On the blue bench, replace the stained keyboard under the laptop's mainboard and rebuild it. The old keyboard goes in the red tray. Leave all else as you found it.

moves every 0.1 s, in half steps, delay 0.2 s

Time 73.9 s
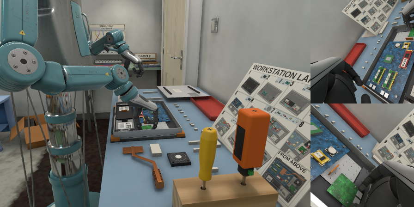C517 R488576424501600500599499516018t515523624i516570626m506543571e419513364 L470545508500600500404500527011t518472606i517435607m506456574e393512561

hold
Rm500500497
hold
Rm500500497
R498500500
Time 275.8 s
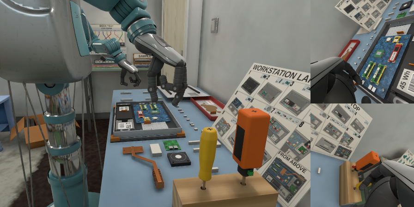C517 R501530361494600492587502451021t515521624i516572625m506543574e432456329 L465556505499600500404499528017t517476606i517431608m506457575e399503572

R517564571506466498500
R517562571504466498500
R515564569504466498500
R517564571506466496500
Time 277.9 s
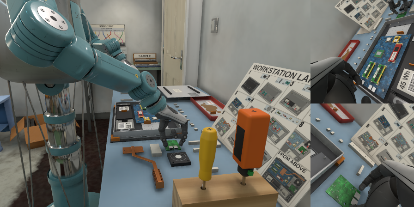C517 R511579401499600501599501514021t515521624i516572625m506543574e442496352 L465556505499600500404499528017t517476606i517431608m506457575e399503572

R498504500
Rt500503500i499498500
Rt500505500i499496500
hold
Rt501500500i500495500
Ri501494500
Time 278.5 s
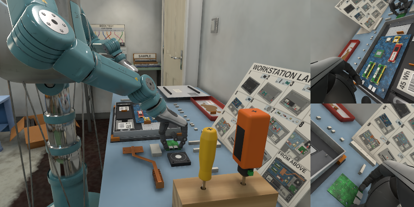C517 R511580402500600501599500514019t515522625i515570626m506543574e441497353 L465556505499600500404499528017t517476606i517431608m506457575e399503572

Rt501505499i501495499
Rt501515497i502488497m500500498
Rt502524494i503480493m500500497
Rt502527493i503476492m500500497
Rm500500497
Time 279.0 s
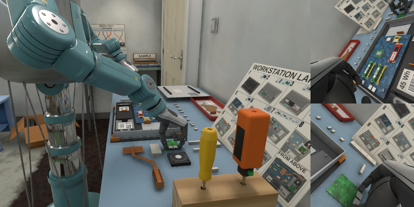C517 R511580402500600501599500514019t515522625i515569626m506543574e441497353 L465556505499600500404499528017t517476606i517431608m506457575e399503572

Rm500500497
Rt502526492m500500497
Rm500500497
hold
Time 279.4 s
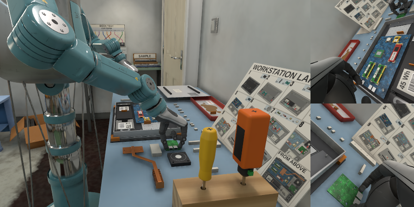C517 R511580402500600501599500514019t515522625i514569626m506543570e442497353 L465556505499600500404499528017t517476606i517431608m506457575e399503572

Rm500500497
hold
R498500498m500500497
R498494498
R500484500e505488492
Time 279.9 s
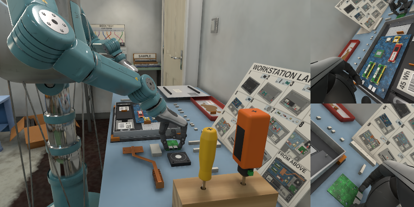C517 R511580402500600501599500514019t515522625i514569626m506544565e441497353 L465556505499600500404499528017t517476606i517431608m506457575e399503572

R500472500m500501499e505482488
R500466500e503480486
R500462500e503482484
R502468500e503486488
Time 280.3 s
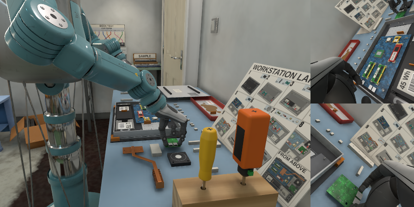C517 R511576401500600501599500514019t515522625i514569626m506544563e442495351 L465556505499600500404499528017t517476606i517431608m506457575e399503572

R502482500e503490492
R500492500
hold
hold
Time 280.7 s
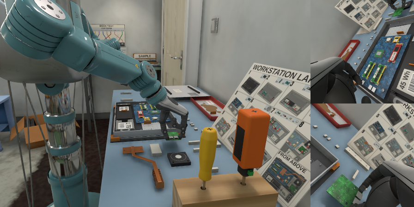C517 R511571401500600501599500514019t515522625i514569626m506544563e442492349 L465556505499600500404499528017t517476606i517431608m506457575e399503572

hold
R498478504
R491458509
R470460530504498500500
R446478555506496502500
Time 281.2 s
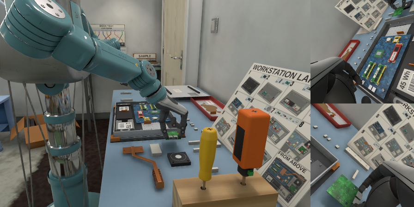C517 R511571401499600501599501514019t515522625i514569626m506544563e442491348 L465556505499600500404499528017t517476606i517431608m506457575e399503572

R431492570506496502500
R427500573506496502500
R431512568506496502500
R442524556
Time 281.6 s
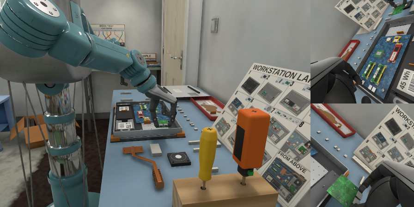C517 R501564411499600504599501516019t515522625i514569626m506544563e440491347 L465556505499600500404499528017t517476606i517431608m506457575e399503572

R463534538502498500500e491528521
R483538519502498500500
R496528506
R498516500
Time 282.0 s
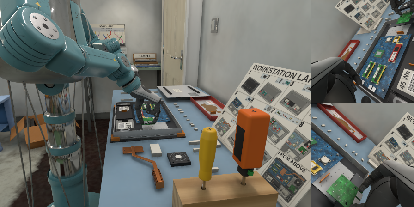C517 R489568423498600506598501518019t515522625i514569626m506544563e437498351 L465556505499600500404499528017t517476606i517431608m506457575e399503572

R500506500
hold
hold
hold
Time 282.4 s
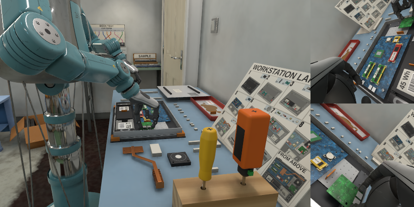C517 R489572424498600507598501518019t515522625i514569626m506544563e436500353 L465556505499600500404499528017t517476606i517431608m506457575e399503572

R500506500500502500500
R500514500
R500514500
R500512498
R500510498
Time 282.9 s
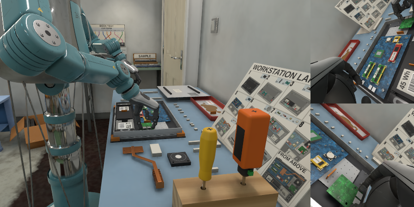C517 R489573424498600507598501517019t515522625i514569626m506544563e436501354 L465556505499600500404499528017t517476606i517431608m506457575e399503572

R500510500
hold
hold
Ri504477492
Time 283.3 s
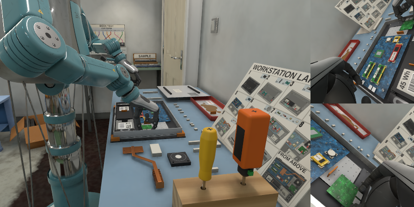C517 R489576424498600507598501517019t515522625i514569626m506544563e435501354 L465556505499600500404499528017t517476606i517431608m506457575e399503572

Rt501519495i503483495m500500502
Rt501507498i502495498m500499507
Rt500498500i500504500m500498508
Rt500497500i500505500m500499508
Ri500506500m500500503
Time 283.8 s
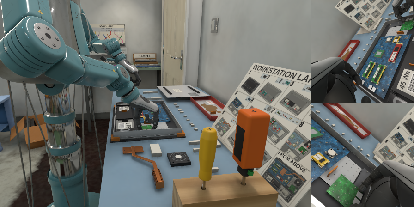C517 R489576424498600507598501517019t515522625i515569626m506544565e435502354 L465556505499600500404499528017t517476606i517431608m506457575e399503572

Rm500500502
Ri500502500m500501502
R500498500i500499500
R500480500
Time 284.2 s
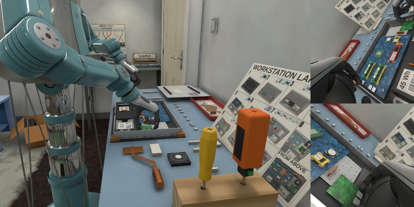C517 R489576424498600507598501517023t515520625i515574625m506543572e435502354 L465556505499600500404499528017t517476606i517431608m506457575e399503572

R500462500
R500456498
R500462500
R502474500
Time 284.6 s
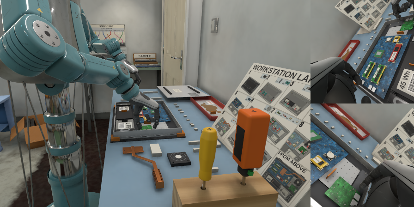C517 R489573424498600507598501517024t515520625i515574625m506544574e436500353 L465556505499600500404499528017t517476606i517431608m506457575e399503572

R502486500
hold
hold
hold
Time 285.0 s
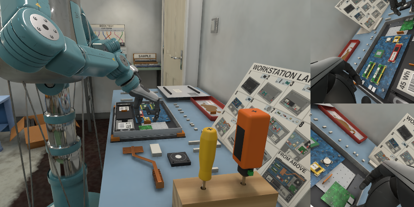C517 R489566424498600507598501517024t515520625i515574625m506544574e437498351 L465556505499600500404499528017t517476606i517431608m506457575e399503572

Rt500499500i500502501m500500501
Rt500493501i501509502m499501512
Rt500481501i503519501m498510532
Rt500473499i505526498m498538546
Rt500476497i505520497m498559537
Rt500485497i503513497m500545518
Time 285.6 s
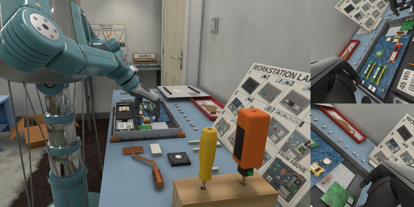C517 R489566424498600507598501517037t515512626i516584627m506544588e437498351 L465556505499600500404499528017t517476606i517431608m506457575e399503572

Rm500526502
Rm500512500
Ri500501500
hold
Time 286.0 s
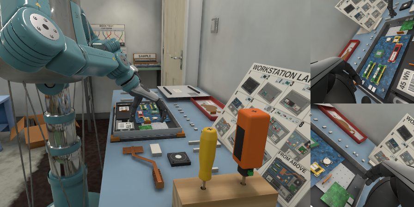C517 R489566424498600507598501517096t515489623i521605624m504599625e437498351 L465556505499600500404499528017t517476606i517431608m506457575e399503572

hold
hold
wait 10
R509500483t500504501i500497501m500499499
R522500463498502500500t500512502i500489502m500493500
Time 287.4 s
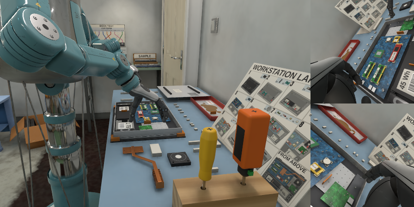C517 R489566424498600507598501517096t515488623i521606624m504606626e437498351 L465556505499600500404499528017t517476606i517431608m506457575e399503572

R536500442t500517501i500484501m500488500
R545502431496500500500i500487500m500488500e510460471
R551502421496500498500t500504500i500497500m500488500e512456471
R553502419496502498500t500502500i500498500m500495500
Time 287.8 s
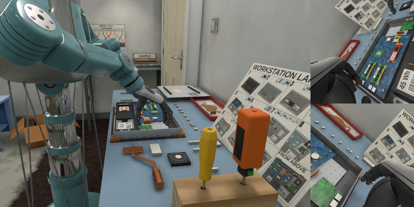C517 R494566415498600506599501517078t515501625i521592626m504597625e437495348 L465556505499600500404499528017t517476606i517431608m506457575e399503572

R551502419496502498500t500502500m500501500
R551502419t500502500m500498500
R551506419496500498500
R547514425494502500500m500497500
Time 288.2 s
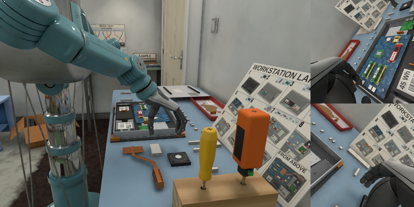C517 R505567398499600503599500516070t515505624i521589625m504591625e439487343 L465556505499600500404499528017t517476606i517431608m506457575e399503572

R531524450496502500500
R516532477
R505526492
R502514496
